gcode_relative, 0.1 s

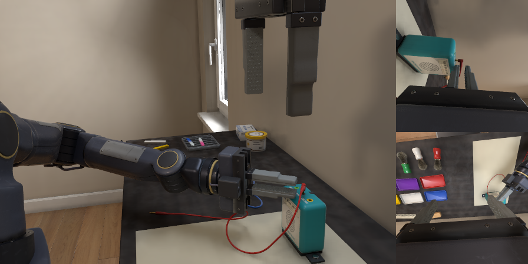R 445 8 316, 0 0 -100, 0 100 0, 110. L 548 189 115, 82 -57 0, 0 0 100, 12. Camera 310 -333 379, 16 95 -28, 98 -18 -5

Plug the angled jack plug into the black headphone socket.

T2 G91 G1 X-0.2 Y1.6 Z4.2 A0.0 B0.0 C0.0 S3.0
